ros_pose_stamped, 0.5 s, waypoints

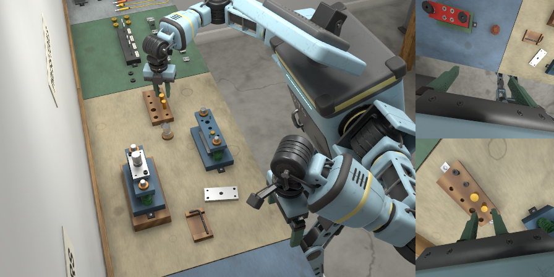R 490 -396 978, 0 0 -100, -90 43 0, 30. L 376 398 1204, 0 0 -100, 0 -100 0, 110. Base. Camera 679 897 2060, -18 -67 -72, -95 30 -4
right_pose: {position: {x: 0.4900, y: -0.3962, z: 0.9780}, orientation: {x: 0.534, y: -0.845, z: -0.001, w: 0.002}}
right_gripper: {position: 0.0303}
left_pose: {position: {x: 0.3764, y: 0.3976, z: 1.2043}, orientation: {x: 1.000, y: 0.000, z: -0.001, w: 0.001}}
left_gripper: {position: 0.1100}
base: {forward: 0.0000, left: 0.0000, turn_left: 0.000}

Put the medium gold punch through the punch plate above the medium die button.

right_pose: {position: {x: 0.4909, y: -0.3960, z: 0.9430}, orientation: {x: 0.536, y: -0.844, z: -0.001, w: 0.000}}
left_pose: {position: {x: 0.3762, y: 0.3979, z: 1.2042}, orientation: {x: 1.000, y: 0.000, z: -0.001, w: 0.001}}
base: {forward: 0.0000, left: -0.0001, turn_left: 0.000}
